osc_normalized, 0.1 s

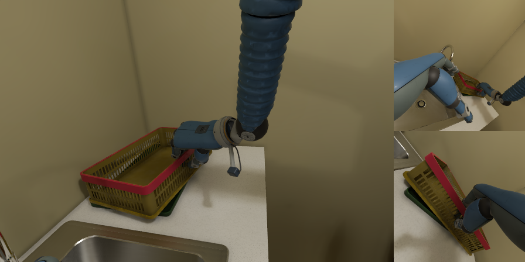R 751 -546 92, 34 -48 -81, 92 -1 39, 1, tips 27 58 197, 37 85 198, 7 85 199, -22 89 194. L 605 31 267, -7 -95 -31, -98 13 -17, 154, tips 26 17 196, 37 -167 198, 7 -168 200, -22 -169 194. Camera 504 100 468, 28 -89 -36, -96 -26 -9

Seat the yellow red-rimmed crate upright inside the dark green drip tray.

[0.010, -0.035, 0.009, 0.006, 0.001, 0.027, 1.00, 0.000, 0.007, -0.005, 0.000, 0.000, 0.000, 0.000, 0.000, 0.000, 0.000, 0.000, 0.000, 0.000, 0.000, 0.000, 0.000, 0.000, 0.000, -1.00, 0.000, 0.000, 0.000, 0.000, 0.000, 0.000, 0.000, 0.000, 0.000, 0.000, 0.000, 0.000]
